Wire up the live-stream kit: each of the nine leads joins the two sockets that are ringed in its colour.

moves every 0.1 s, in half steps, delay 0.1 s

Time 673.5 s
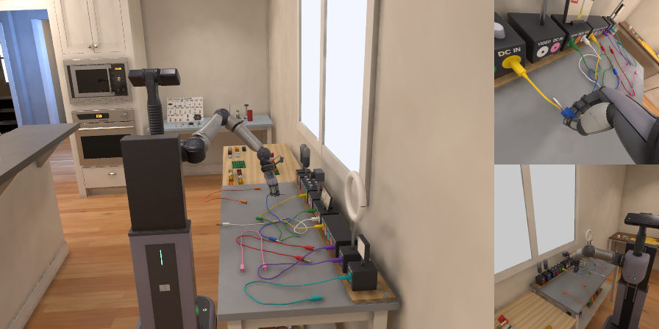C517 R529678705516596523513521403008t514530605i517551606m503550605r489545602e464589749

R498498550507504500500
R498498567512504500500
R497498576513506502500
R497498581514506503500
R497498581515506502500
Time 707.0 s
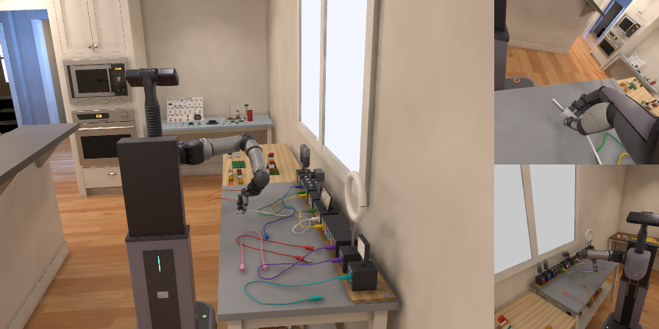C517 R490681663485598488438500578008t513530605i519551606m503550605r490546602e493615718

R555496530500422500500
R554496528500422500500
R555496530500422500500
R554496528499422498500
R554496528501422497500
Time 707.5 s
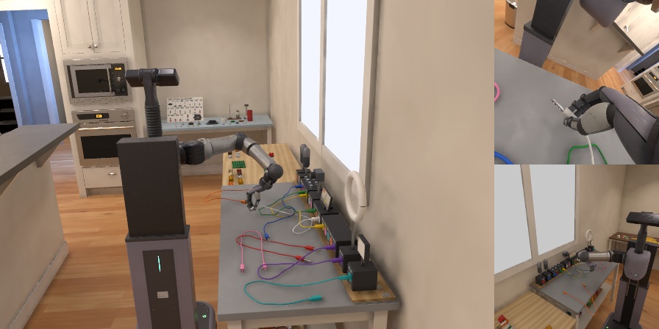C517 R502680669494598482406500533008t513530605i519551606m503550605r490545602e485616728

R554496528502422499500e467512531
R556496527500422500500
R556496527500422500500
R556496527499422498500
R554494528500422500500
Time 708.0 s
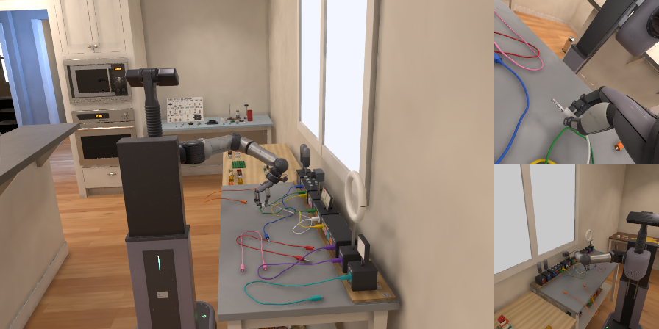C517 R514680675505598482403500477008t513530605i519551606m503550605r490545602e478617734

R554494528500422500500
R555494525500424500500e467510522
R555496525501424497500
R555496525499422498500
R555496525500422500500
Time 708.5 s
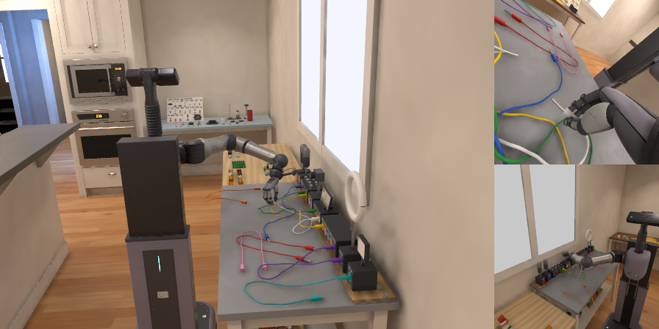C517 R526679680514598487430500428008t513530605i519551606m503550605r490545602e471619739

R555496525500422500500
R555496525500422500500
R555496525500424500500
R548496522499430498500
R542496519501440497500e493490504
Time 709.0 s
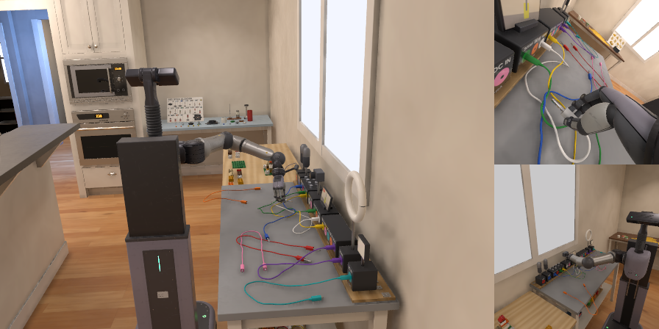C517 R538678686518598496479500402008t513530605i519551606m503550605r490545602e467616741

R533496515501454497500
R522496510500468500500
R513496506500480500500
R507498503500488500500
R504498502
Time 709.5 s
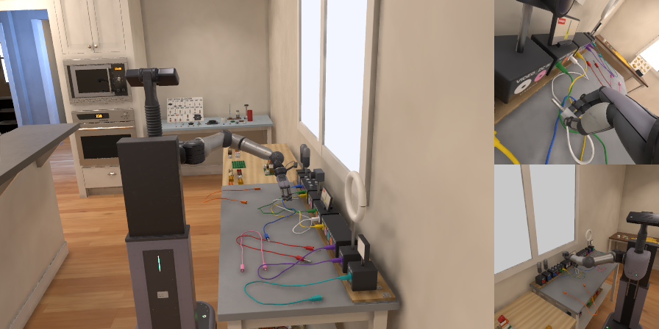C517 R543678688519598501503500400008t513530605i519551606m503550605r490545602e467615742

R503498501500496500500
hold
R499498498
hold
hold
hold
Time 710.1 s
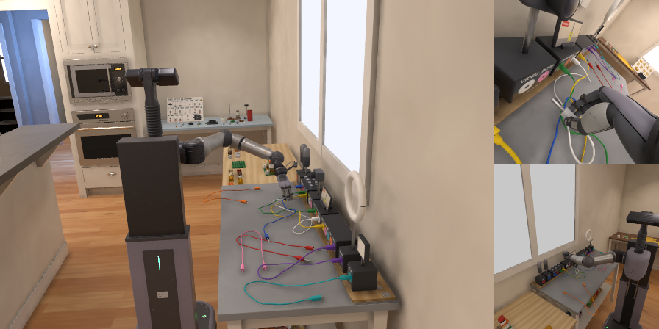C517 R544678689519598501504500400008t513530605i519551606m503550605r490545602e467615741

R519510500500498504500
R540520501501496509500
R555524502499496510500
R554518500500496507500
R542510500
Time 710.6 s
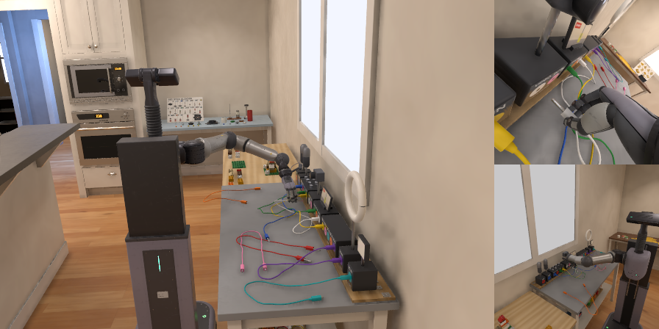C517 R551682689514599501506500400008t513530605i519551606m503550605r490545602e474618737

R529502501
hold
R507498500
hold
hold
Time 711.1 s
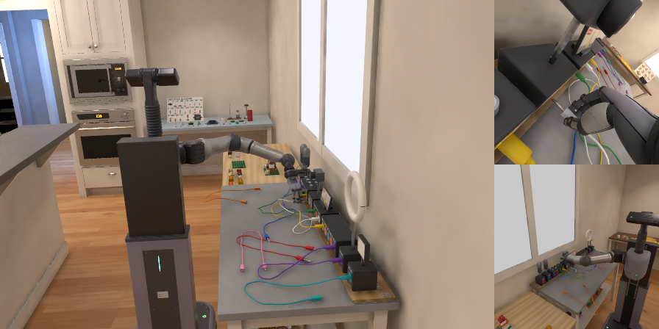C517 R555682689513599501507500400008t513530605i519551606m503550605r490545602e477619735

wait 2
R499498498
R501498497500502500500
R506498499
R511498498
R512498500
R514498501
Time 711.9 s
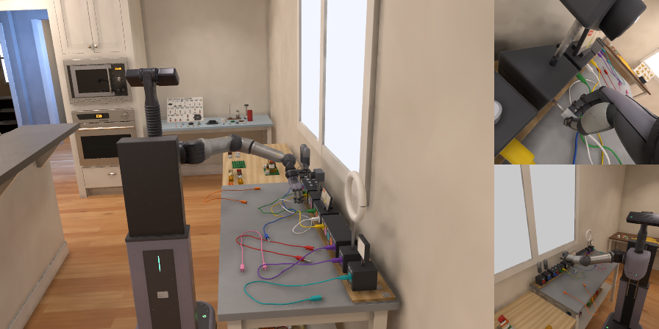C517 R556682689513599501506500400008t513530605i519550606m503550605r490545602e479619734

R497500499
R497500499
hold
hold
hold
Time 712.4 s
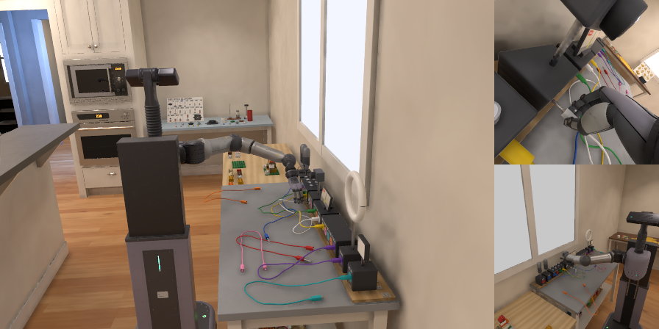C517 R556682689513599501506500400008t513530605i519550606m503550605r490546602e478619734

hold
R482496501
R465492500t503528487r500496498
R446484500500500496500
R441478498500502493500i498484493m500493497
R446478500499502491500t503527488
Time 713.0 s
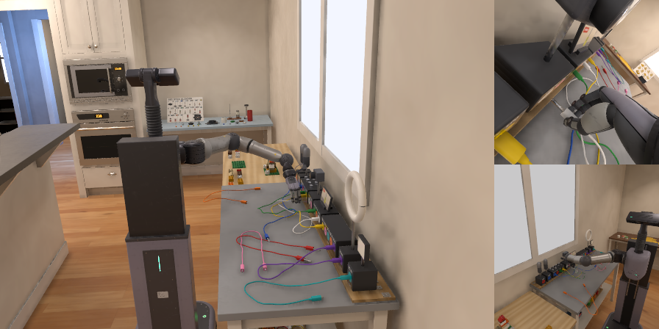C517 R551681689514599501506500400008t513530605i519550606m503550605r489545602e473616738

R458482500500502493500
R472488500i497484494
R484492500501502497500
R490494499
hold
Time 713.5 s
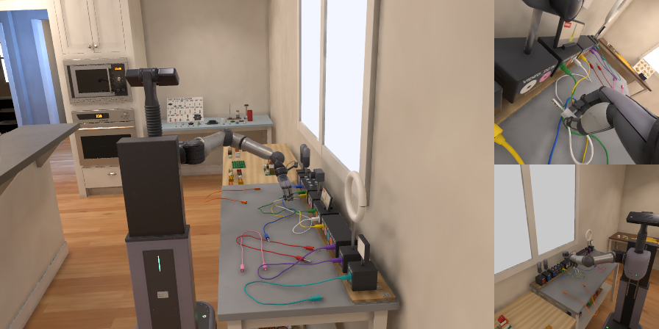C517 R544678689518598501505500400008t514530605i518551606m503550605r489545602e467613741

R496496500
hold
hold
hold
R519510500499490498500
R539522500501480497500
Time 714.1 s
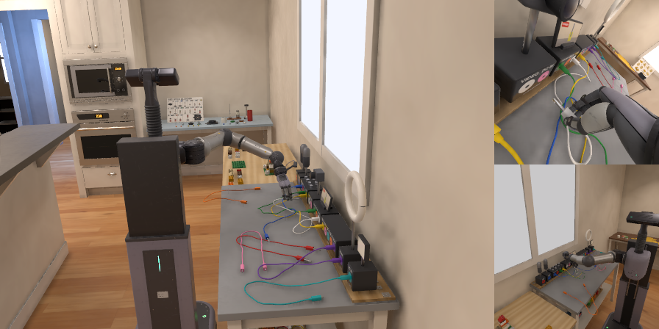C517 R544678689519598501506500400008t514530605i517551606m503550605r489544602e467613741

R552526501500478496500
R551520500501482497500
R540510501
R529502501
R516500500
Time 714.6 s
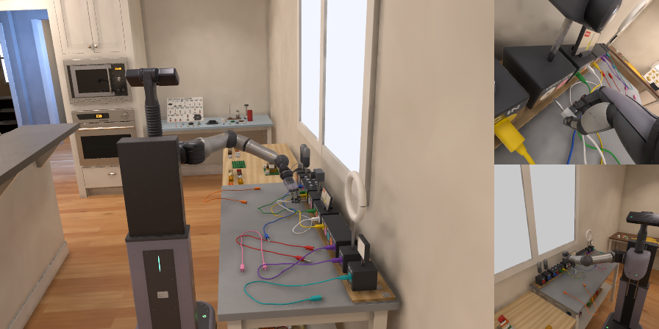C517 R554682689520598503517500401008t514530605i517551606m503550605r489544602e474615737

hold
hold
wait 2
R500496500499498498500
R500496500501498497500
R503496501
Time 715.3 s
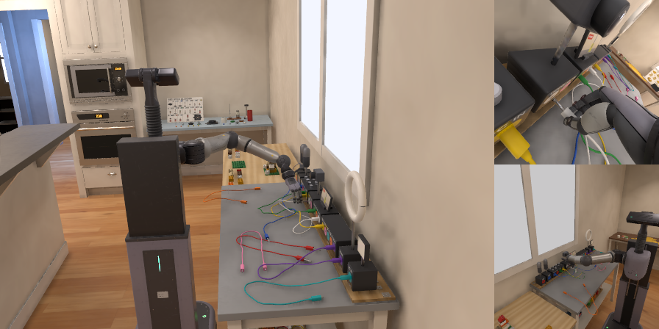C517 R555682689520598503518500402008t514530605i517551606m503550605r489544602e474616737

R507498500501500497500
R512498500e504514495
R513498499
R510498501
hold
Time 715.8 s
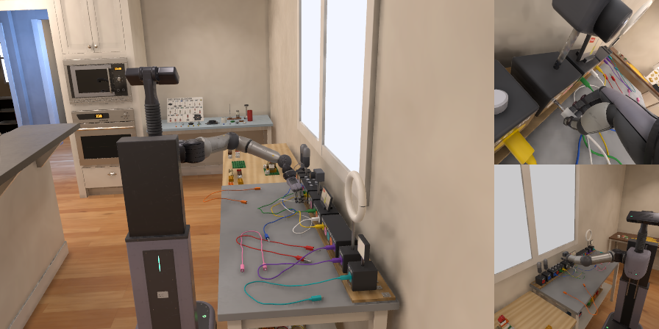C517 R558682689521598504518500402008t514530605i517551606m503550605r489544602e475617736

hold
R499498498
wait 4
R500498500t503534482i499478490m501491496r501497499
R505498501t504535480i499477489m501490496r501496499
R510498501499500503500t504536480i499476489
R514498501
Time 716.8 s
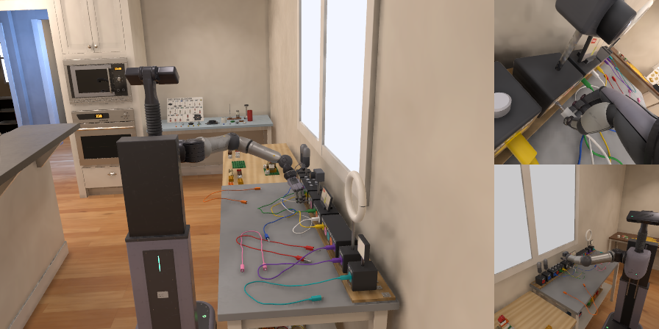C517 R559682690521598504518500402007t514530605i518551606m503550605r490544602e476618736

R514498501
R516498500
R515498502
R517498501
R518498503
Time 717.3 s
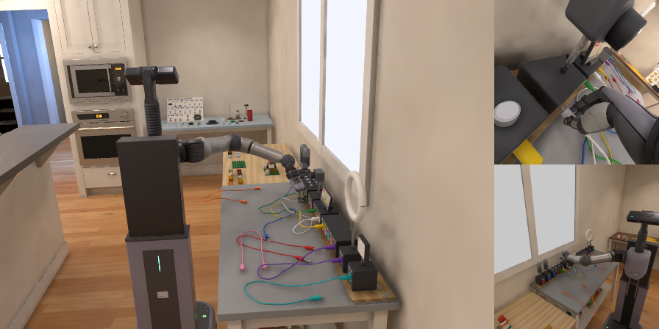C517 R561682690520598503518500402007t513530605i516551606m503550605r490544602e478619734

R521500504501500497500
R522500505
R522500505
R520498507
R520498507
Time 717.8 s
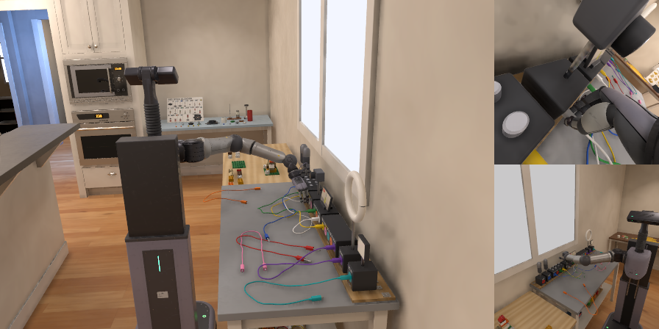C517 R564682690520598503517500401007t513530605i516551606m502550605r490544602e480620732

R523498507
R526500508
R530500510
R532500511t507536479m502489495r501494497
R537500511
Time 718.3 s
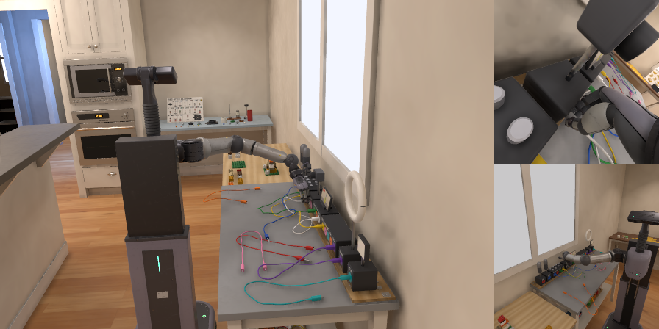C517 R565682690519598503516500401008t509531604i515551606m502550606r489546603e482620730

R505506501500500500500
hold
hold
hold
hold
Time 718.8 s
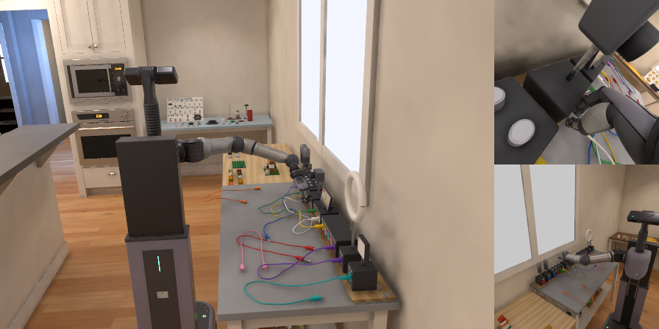C517 R565682690519598503515500401008t509530605i516551606m504550606r489546602e482620731

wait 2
R500504500
R493504500
R492504498
Rr501495498
hold
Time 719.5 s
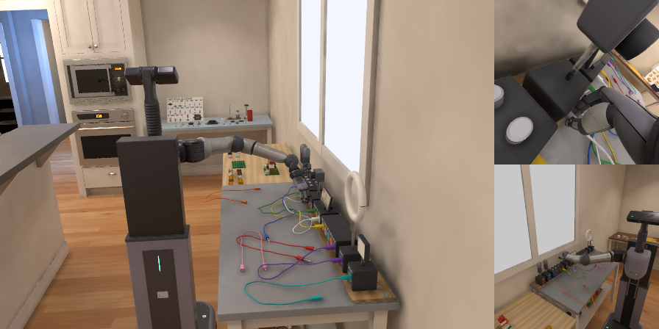C517 R564682690519598503516500401008t511530605i516551606m505550606r489545602e481619732

R495502499
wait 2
Rt502520492i500487495m499494497r500498499
R497504499t499500500i500499500m500499500r500499500
Rt500499500i500501500m500502500r500502500
R496502500t500498500i500503500m501503500r500503500
Rt500498500i500504500m501504500r500504500
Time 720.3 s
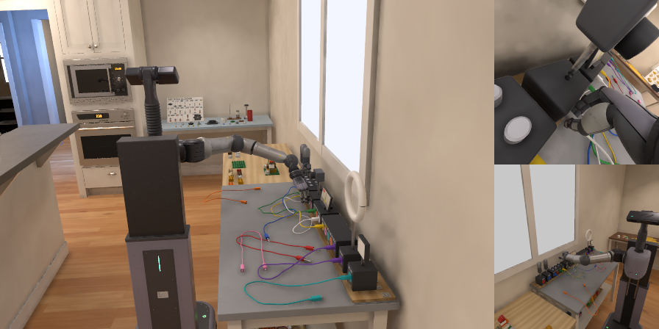C517 R564682690519598503516500401012t511528605i516553606m504552606r489546602e481619732

R493494500t501493499i500506499m500507500r500509500
R478478499i501503499m499503499r500509500
R458462497t501496499r500506500
R424452497t501499500i501499500m499499500
R391450493500502500500t501501500e424448553
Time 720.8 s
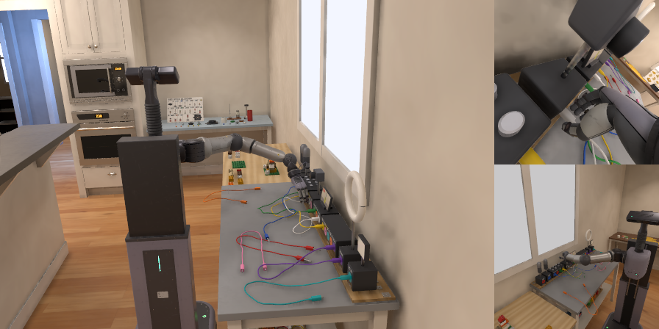C517 R560679689519598503516500401023t512521604i517557605m504557605r489556602e476615736

R369464481500512500500e416456550
R365480462498524501500e426472540
R387496437499542503500e465496519
R417504417499560503500e503518501
R441508402499570503500
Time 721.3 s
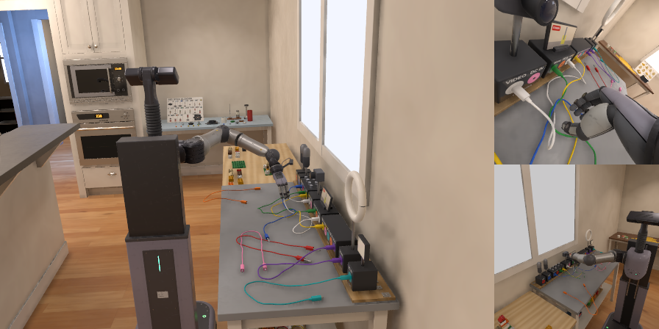C517 R536674683519598500501500400021t513522604i517556605m504556605r489556602e464610743

R454508400500576500500
R458504399500576500500
R457504397500576500500
R457504397500576500500
R458506399500576500500
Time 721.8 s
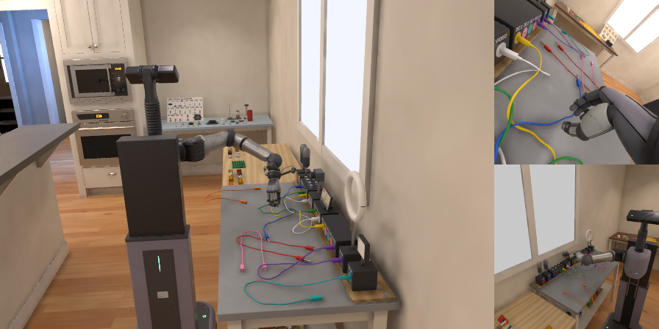C517 R526675661516598491449500414021t513522604i517556605m504556605r489556602e477614735

R458506399501574502500
R458504399501574502500e576518417
R457504397500574500500
R457504402500574500500
R463504411500566500500
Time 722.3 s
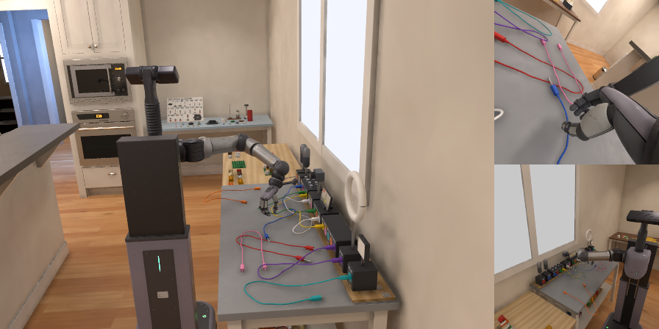C517 R518677640509598484412500453021t513522604i517556605m504556605r489556602e493617717

R468506424500558500500
R474508441500544500500
R480508459500532500500
R488510477500518500500
R494508490
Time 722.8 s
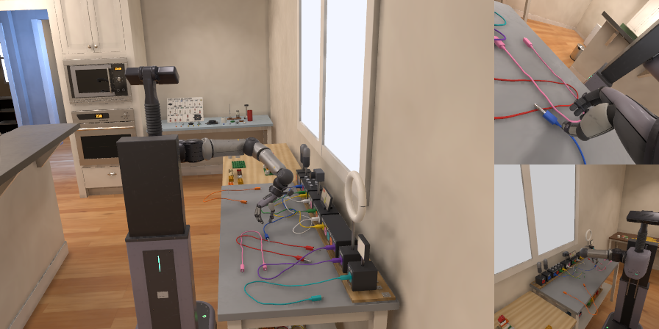C517 R512679626502598482401500487021t513522604i517556605m504556605r489556602e501617702

R496508498
hold
R498502501
hold
hold
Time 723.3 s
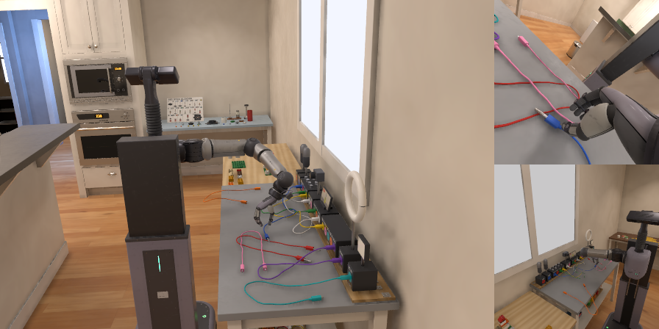C517 R512680625502598482401500489021t513522604i517556605m504556605r489556602e501617701

R502522492498494501500t500502500i500498500m500499500r500499500
R506544483497490499500t501509498i500494499m500497499
R506558483497488499500t500503499i500497499m500498499
R504556488t500499501i500501500m499500500
R501544495m500501501
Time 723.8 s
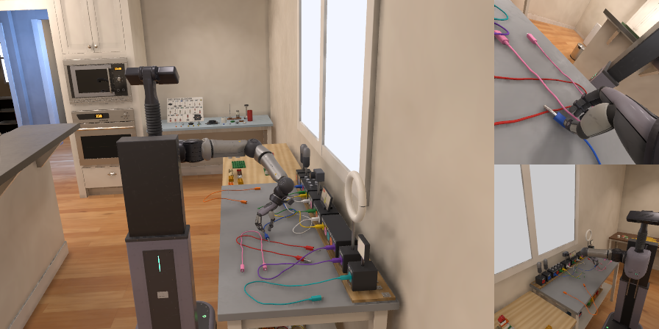C517 R513688622503598481401500484015t513526604i517553605m503554605r489556602e502618698

R499530498
R498516501t500499500
R498506501
hold
hold
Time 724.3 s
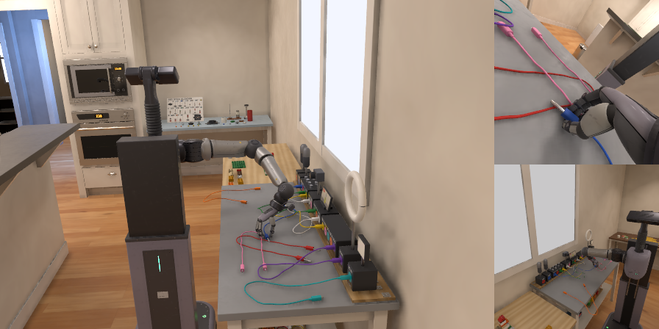C517 R513692622503598481401500483018t513524604i517555605m504555605r489556602e502618696

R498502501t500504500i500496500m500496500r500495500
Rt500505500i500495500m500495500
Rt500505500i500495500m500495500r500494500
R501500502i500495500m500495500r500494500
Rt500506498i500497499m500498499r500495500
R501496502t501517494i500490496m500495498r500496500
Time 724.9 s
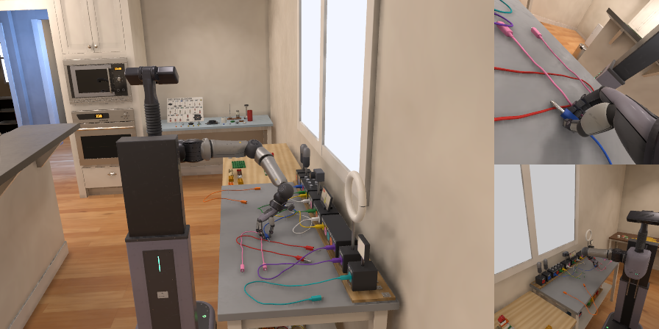C517 R512692622503598481401500483011t513527605i518550606m504551606r489548602e503618695

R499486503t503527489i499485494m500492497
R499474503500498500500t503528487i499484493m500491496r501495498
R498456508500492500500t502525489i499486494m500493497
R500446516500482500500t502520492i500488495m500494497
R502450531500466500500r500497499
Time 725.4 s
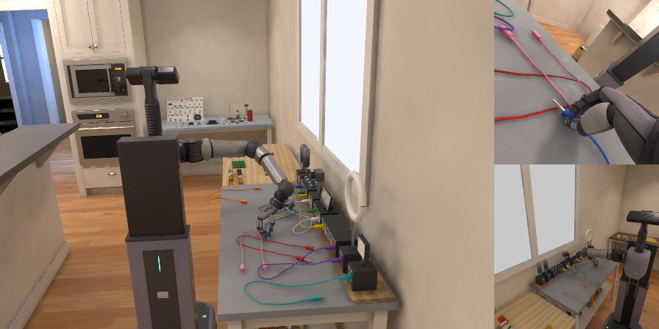C517 R513688622504598481402500481000t514535603i517546604m503548604r490544602e501618700

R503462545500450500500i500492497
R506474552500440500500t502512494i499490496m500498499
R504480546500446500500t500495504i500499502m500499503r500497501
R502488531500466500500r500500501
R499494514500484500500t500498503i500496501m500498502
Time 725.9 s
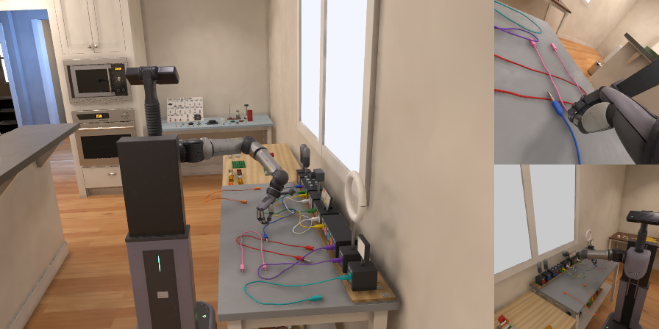C517 R514681631510598484414500448000t513537603i518546606m503545605r490541602e494617715

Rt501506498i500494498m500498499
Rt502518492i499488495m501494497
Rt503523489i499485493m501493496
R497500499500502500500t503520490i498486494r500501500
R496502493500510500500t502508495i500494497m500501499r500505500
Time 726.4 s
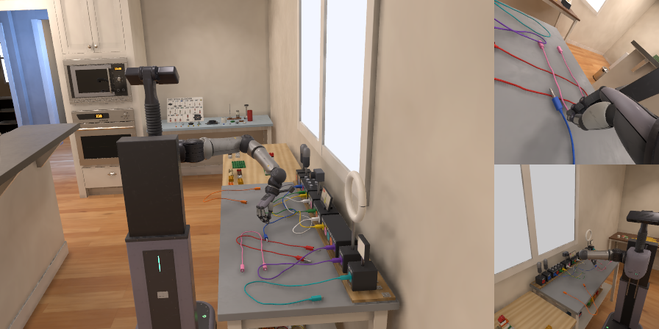C517 R514681632510598484417500445000t511540603i516544606m504542605r490542602e494617716

R496506486500518500500t501491500i501506500m499510501r500511500
R494512478500528500500t500481501i499515501m499512500r500509499
R492516472500534500500t500482502m500511501r500510500
R491516470500538500500i500508500
R492516467499540498500t500496501i499502500
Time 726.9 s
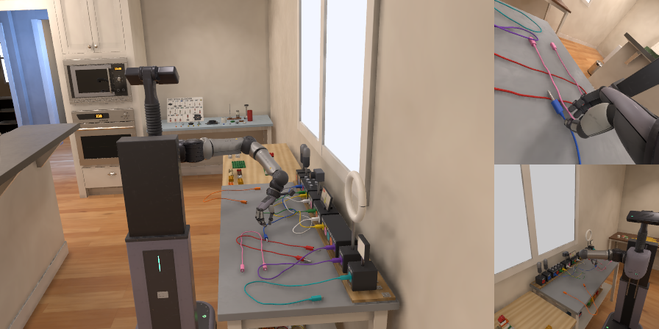C517 R514683628507598483409500459018t512524604i519556606m503555605r490554602e498618709

R493518469499540498500r500501500
R493520469500538500500
R494524478500528500500i500499499
R496526489500518500500
R497524495
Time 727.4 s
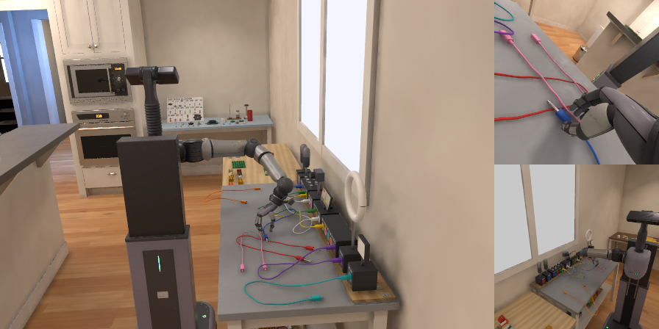C517 R513687622503598481401500483022t512522605i518556606m504556605r490557602e502618698

R497520499
hold
R501504502
R507500503
R512500504
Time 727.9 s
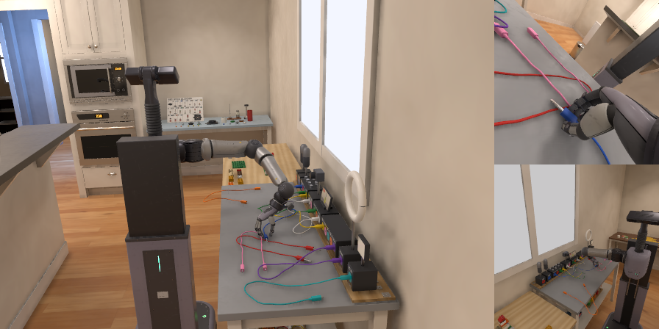C517 R512691621503598481401500486021t512522605i518556605m504556605r490557602e503618695

R516500504
R515500502
hold
hold
R497502502
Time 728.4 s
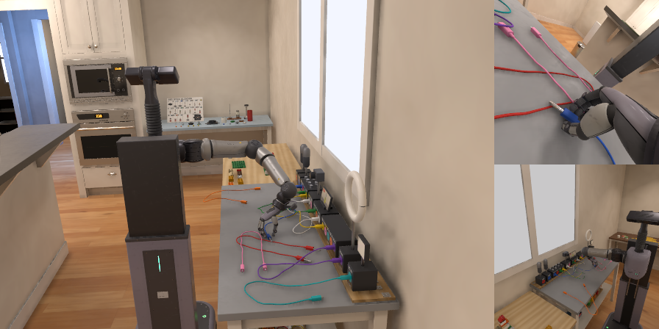C517 R515692622502598481401500486021t512522605i518556605m504556606r490557602e503618694

R494504501
R492504502
R494502501
hold
hold
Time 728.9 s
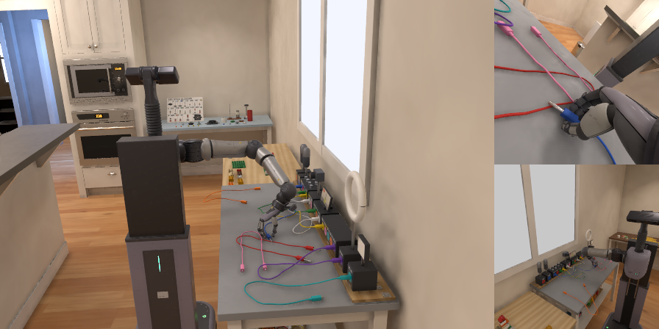C517 R515692622503598481401500486021t512522605i518556605m504555605r490557602e503618694

R498502501t500502500m500499500r500499500
Rt500505500i500496500m500495500r500495500
Rt500505500
Rt500505500i500496500m500496500r500495500
R501498502t500505500i500496500r500495500
Rt500500499i500496500m500501500r500495500
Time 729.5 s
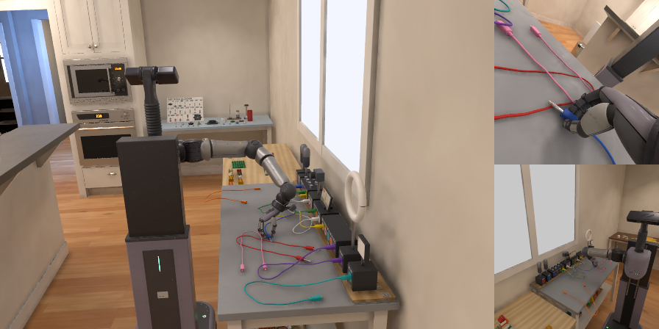C517 R514692622502598481401500486012t513527605i518552605m504552605r490551602e503618694

R499496503t500502499i500499500m499500500
R498494501t501512496i499496498m500497499
R498486501t502523492i499490496m500494498
R498476501t503528488i499485494m501492497r500496498
R498464504500498500500
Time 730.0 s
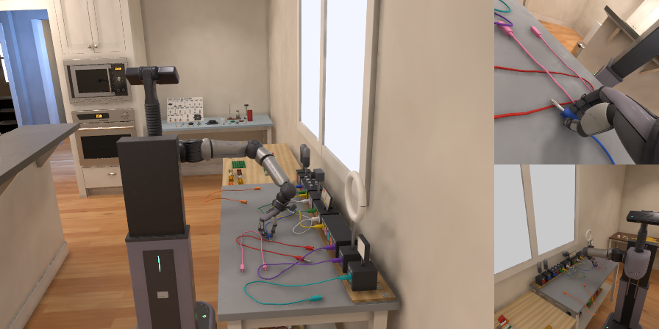C517 R515691622503598481401500486009t513530604i518551605m503551605r489548602e503618695

R497456507500494500500t503526488
R499456517500480500500m500492497r501497499
R499462529500466500500t502526487
R500472539500456500500
R501480541500452500500
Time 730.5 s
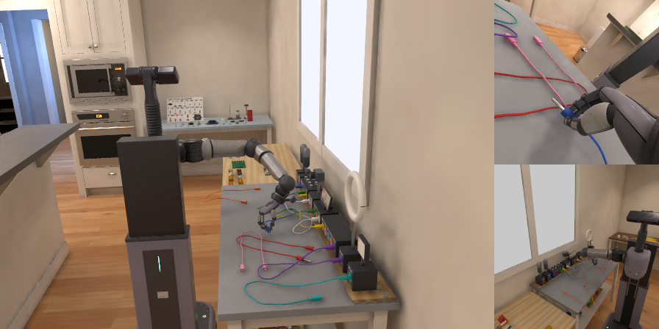C517 R515684625505598482403500474008t514531604i518552605m503551605r490547602e500618705

R501484541500450500500
R501486541500450500500
R501486541500450500500t502526487i499483493m500491496
R500486542500452500500
R501486541500452500500
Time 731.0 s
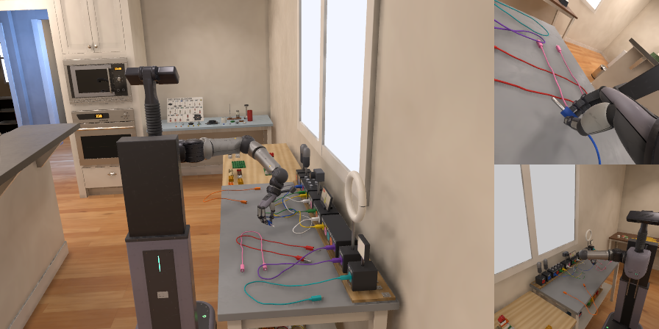C517 R516681634511598485419500442008t514531604i518552606m503551605r490547602e492616719

R499486540500452500500
R500486539500450500500
R500486539500452500500
R500488535500456500500
R500490528500464500500
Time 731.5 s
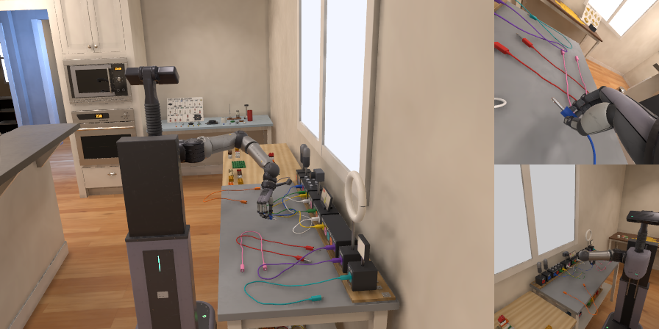C517 R516678642516598490444500417008t514531604i518552606m503551605r490546602e484612729

R500494519500478500500
R499496510
hold
hold
hold
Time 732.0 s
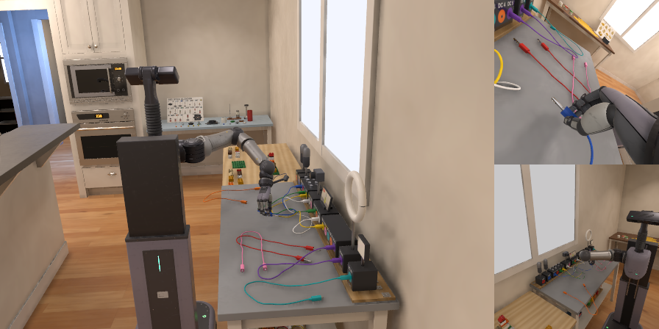C517 R517677645517598492455500411008t514531604i518552606m503551605r490546602e481610731

B502500500
B509500500
B521500500
B534500500
B546500500
B555500500
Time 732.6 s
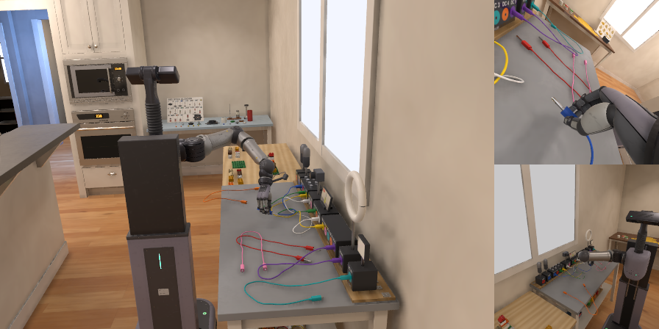C517 R516677655517598492455500411008t514531604i518552606m503551605r490546602e480610745

B561500500
B564500500
B563500500
B560501500
B554501500
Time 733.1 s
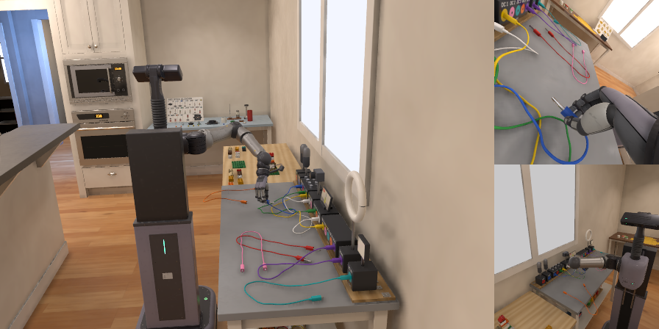C517 R515677689517598491455500411008t514531604i518552606m503551605r490546602e479610778

R498498497 B545500500
B533500500
B520500500
B508500500
hold
